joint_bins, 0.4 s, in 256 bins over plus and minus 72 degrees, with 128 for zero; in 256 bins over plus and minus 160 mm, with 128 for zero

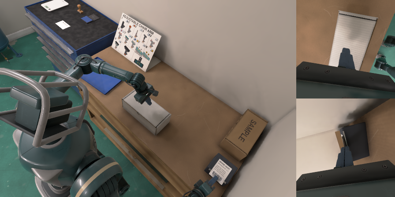R joints -21 38 27 102 -124 18 76, 473 -534 885, 97 -14 -21, -21 2 -98, 0. L joints 92 18 -90 88 -97 73 -18, 524 -17 967, 25 -23 -94, -97 -4 -24, 0. Torso joints 369. Base. Camera 43 -411 1845, 46 38 -80, 70 -71 5

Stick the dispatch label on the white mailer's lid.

110 147 137 141 172 130 107 0 128 128 128 128 128 128 128 0 128 128 128 128
